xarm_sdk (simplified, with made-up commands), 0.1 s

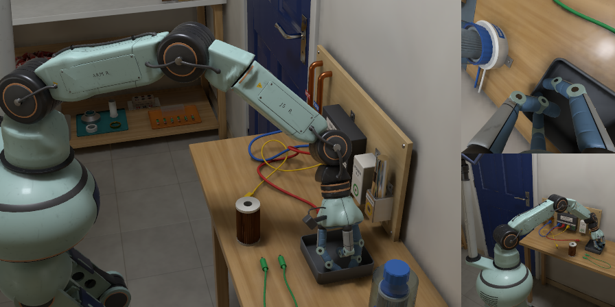R 501 -492 34, -6 -49 -87, 12 86 -50, 25, tips 0 26 111, 15 9 147, -16 9 147. Base. Camera -37 -1307 920, 28 80 -53, 93 -35 -3
arm.set_servo_cartesian([500.7, -491.9, 33.7, -150.1, 0.4, 172.3])
arm.set_gripper_position(148)
arm.move_thumb(0.0, 25.7, 111.0)
arm.move_index(14.9, 9.0, 146.7)
arm.move_middle(-15.6, 9.1, 146.7)
base.move(0.0, 0.0, 0.0)

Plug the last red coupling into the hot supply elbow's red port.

arm.set_servo_cartesian([501.0, -489.8, 36.2, -150.1, 0.4, 172.3])
arm.set_gripper_position(145)
arm.move_thumb(0.0, 25.5, 110.3)
arm.move_index(14.3, 9.0, 146.9)
arm.move_middle(-15.3, 8.9, 146.6)
base.move(0.0, -0.1, 0.0)
